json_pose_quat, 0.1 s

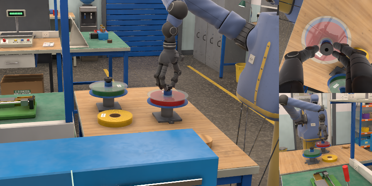R 588 -57 170, -1 0 -100, 88 47 0, 42, tips 0 -32 176, 15 33 178, -15 33 178. Camera 1161 1610 676, -24 -92 -30, -97 25 1
{"arm": {"position": [0.588, -0.057, 0.170], "rotation": [0.003, -0.515, -0.857, 0.000], "gripper": 0.042, "thumb": [0.000, -0.032, 0.176], "index": [0.015, 0.033, 0.178], "middle": [-0.015, 0.033, 0.178]}}

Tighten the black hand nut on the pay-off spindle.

{"arm": {"rotation": [0.004, -0.498, -0.867, 0.000], "gripper": 0.045, "thumb": [0.000, -0.034, 0.176]}}
